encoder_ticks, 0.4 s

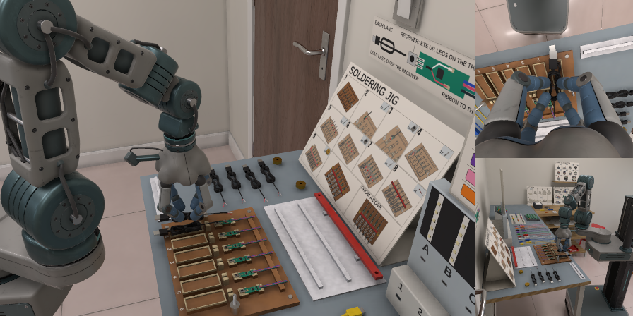R joints 25 -70 -1 137 0 44 -1, 392 113 885, 0 1 -100, 70 72 1, 25, tips 0 -22 156, 21 0 156, 0 21 156, -21 0 156. Torso joints 552. Base. Camera 454 -601 1459, 5 84 -53, 100 -7 -2
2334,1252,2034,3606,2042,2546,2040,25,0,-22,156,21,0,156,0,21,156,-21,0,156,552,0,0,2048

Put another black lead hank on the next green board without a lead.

2446,1163,2097,3596,2049,2498,1888,10,0,-16,153,8,0,150,0,10,151,-9,0,151,552,0,0,2048
